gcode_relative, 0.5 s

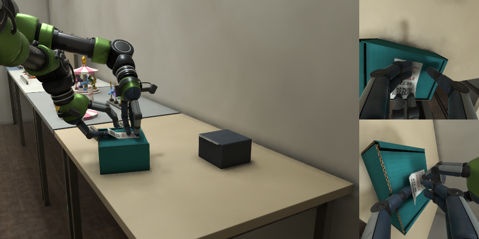R 408 51 108, 82 -15 -55, 52 -22 83, 20, tips 0 -22 146, 12 16 147, -12 16 146. L 466 15 101, 0 -20 -98, -11 -97 20, 29, tips 0 24 145, 12 -22 146, -12 -22 146. Base. Camera 101 -868 382, 49 83 -25, 86 -50 0

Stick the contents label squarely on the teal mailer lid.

T1 G91 G1 X-8.7 Y1.7 Z0.7 A0.0 B0.0 C0.0 S19.1
T1 M100 (thumb) 0.0 2.3 -0.4
T1 M100 (index) 0.0 2.6 0.1
T1 M100 (middle) 0.0 2.6 0.1
T2 G91 G1 X0.0 Y-0.1 Z-0.9 A0.0 B0.0 C0.0 S35.8
T2 M100 (index) 0.0 -1.4 0.1
T2 M100 (middle) 0.0 -1.4 1.0
